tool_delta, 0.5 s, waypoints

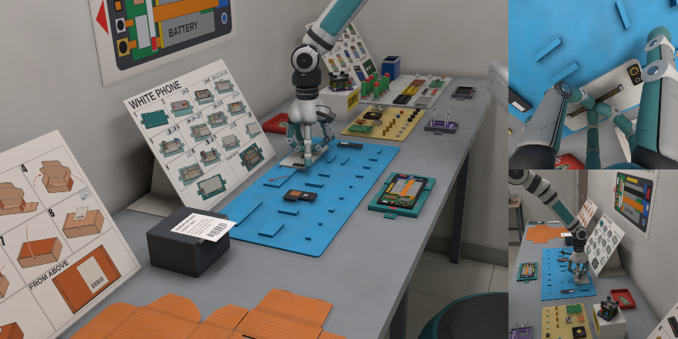R 114 547 1384, 0 100 -1, -92 0 40, 4, tips 0 -9 132, 106 -34 135, 7 8 133, -7 8 133, -104 -34 137. Base. Camera 576, -2 39 92, 100 6 0

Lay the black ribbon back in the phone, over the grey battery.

R525456470500500500497t500500499i500499500m498499498r502499499l503501502 B500500500
